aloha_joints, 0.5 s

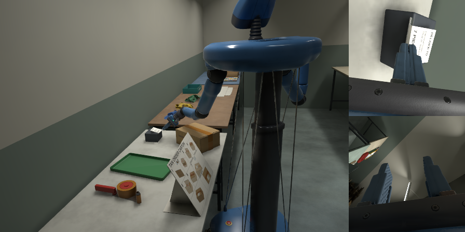R joints 65 38 143 33 -102 34, 390 -587 614, 83 -52 -20, 54 65 54, 50. L joints 7 30 53 -53 -71 -17, 638 460 101, 16 78 -60, 31 54 78, 0. Torso joints 701. Base. Camera -1360 822 850, 93 -21 -30, -24 -97 -7
[0.131, 0.530, 0.923, -0.928, -1.239, -0.304, 0.00, 1.126, 0.660, 2.492, 0.569, -1.782, 0.595, 0.53, 0.701, 0.000, 0.000, 0.000]

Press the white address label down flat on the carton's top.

[0.036, 0.381, 1.281, -0.894, -1.434, -0.422, 0.00, 1.126, 0.655, 2.495, 0.578, -1.780, 0.595, 0.53, 0.701, 0.000, 0.000, 0.000]
